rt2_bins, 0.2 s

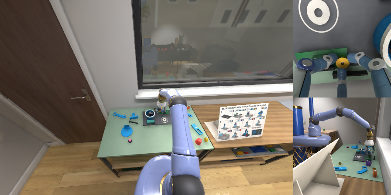R 675 -49 844, 2 0 -100, 61 79 1, 22, tips 0 -19 147, 17 10 147, -17 9 147. Base. Camera 24 144 1623, 75 -6 -66, -8 -100 0

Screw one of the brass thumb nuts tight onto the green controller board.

0 128 128 128 128 128 128 247 128 141 122 112 119 118 143 119 119 128 128 128
